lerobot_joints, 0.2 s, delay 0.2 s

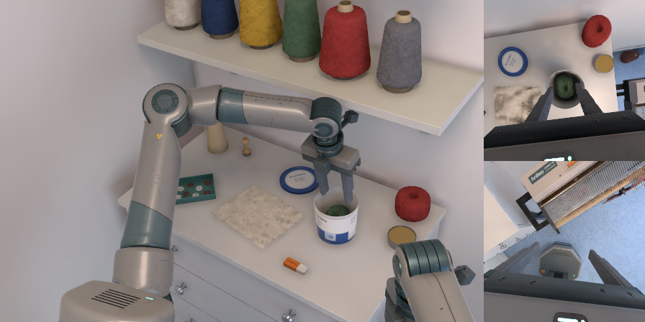R joints 117 14 -89 96 -63 95 -97, 522 15 169, 0 0 -100, 0 -100 0, 128. L joints -25 125 26 99 111 -77 63, 568 514 131, 14 11 -98, 64 -77 1, 57. Torso joints 482. Camera 200 -510 1113, 11 78 -62, 97 -22 -10
{"right_j1.pos": 116.7, "right_j2.pos": 14.4, "right_j3.pos": -89.0, "right_j4.pos": 96.0, "right_j5.pos": -63.5, "right_j6.pos": 94.6, "right_j7.pos": -97.1, "right_grip.pos": 100, "left_j1.pos": -24.8, "left_j2.pos": 125.0, "left_j3.pos": 25.5, "left_j4.pos": 98.8, "left_j5.pos": 111.2, "left_j6.pos": -76.8, "left_j7.pos": 63.2, "left_grip.pos": 45, "t1.pos": 481.8}

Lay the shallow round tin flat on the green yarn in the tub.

{"right_j1.pos": 116.7, "right_j2.pos": 14.4, "right_j3.pos": -89.0, "right_j4.pos": 95.9, "right_j5.pos": -63.5, "right_j6.pos": 94.7, "right_j7.pos": -97.1, "right_grip.pos": 100, "left_j1.pos": -30.4, "left_j2.pos": 132.3, "left_j3.pos": 29.6, "left_j4.pos": 95.5, "left_j5.pos": 110.0, "left_j6.pos": -72.7, "left_j7.pos": 66.2, "left_grip.pos": 69, "t1.pos": 481.6}
